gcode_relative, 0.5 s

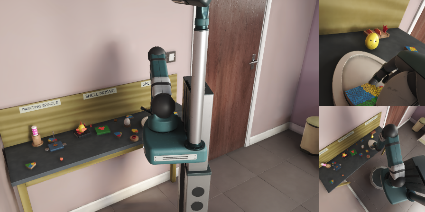R 104 -520 33, 38 -21 -90, -49 -87 0, 29, tips 16 16 125, 15 76 125, 6 45 64. Base. Camera 155 1131 924, -6 -91 -42, -100 7 0

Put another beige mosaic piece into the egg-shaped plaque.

G91 G1 X0.0 Y0.0 Z0.0 A0.0 B0.0 C0.0 S33.0
M100 (thumb) -0.6 -7.5 0.4
M100 (index) -0.4 7.0 0.5
